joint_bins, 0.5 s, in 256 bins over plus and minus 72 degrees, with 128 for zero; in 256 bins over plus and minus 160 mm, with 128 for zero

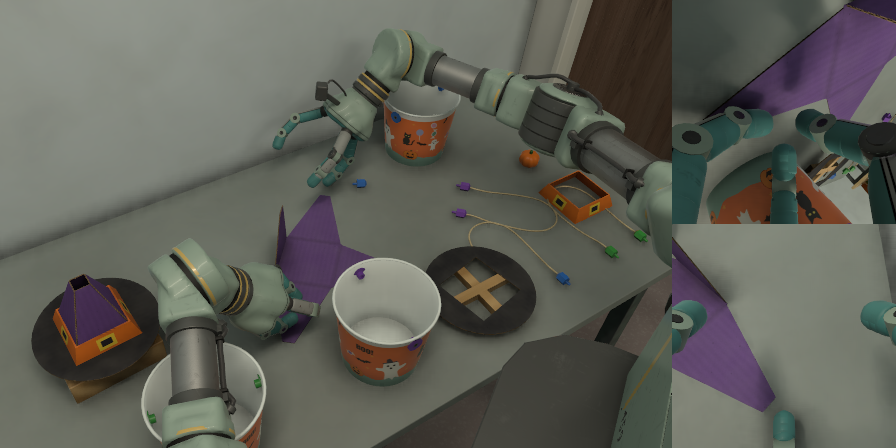R joints 64 52 -54 50 -92 88 -160, 633 -399 870, 37 65 -67, 59 -72 -37, 111, tips 0 -63 147, 55 32 147, -55 32 147. L joints 65 0 -62 61 -119 94 -29, 515 -157 834, -24 -60 -77, 66 -68 32, 19, tips 0 18 147, 15 -9 147, -15 -9 146. Torso joints 307. Base. Camera 218 332 1594, 31 -63 -72, -89 -46 2

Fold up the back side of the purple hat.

125 128 129 130 129 125 129 200 128 128 128 128 128 128 128 128 128 126 128 128 127 127 126 128 34 128 128 128 128 128 128 128 128 128 128 128 128 128
